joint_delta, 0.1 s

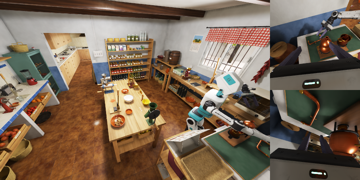R joints 94 20 -106 52 -27 62 -87, 609 7 153, -2 78 -63, -99 -12 -12, 44. L joints -13 113 65 135 -70 67 -135, 384 170 400, 68 -34 -65, -44 -90 0, 128. Torso joints 371. Base. Camera 174 -1532 1172, -67 50 -55, 59 81 1

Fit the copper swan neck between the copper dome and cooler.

R460487512478520445533500 L500501500500500501501500
